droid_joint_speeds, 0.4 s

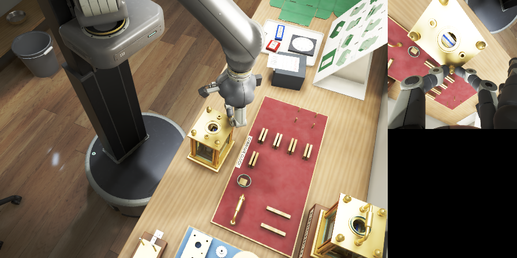R joints 31 33 46 118 -48 50 -123, 525 57 167, 0 0 -100, -83 56 0, 9, tips 0 -18 175, 30 116 164, 0 15 177, -30 117 163. Torso joints 872. Base. Camera 799 -410 885, -38 41 -83, 75 66 -1

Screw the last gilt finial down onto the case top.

[-0.32, -0.14, -0.40, 0.00, 0.37, -0.13, 1.74, 1.00, 0.000, 0.002, 0.001, 0.000, -0.024, 0.016, 0.000, 0.000, 0.000, 0.000, -0.023, 0.015, 0.000, 0.000, 0.000, 0.000]
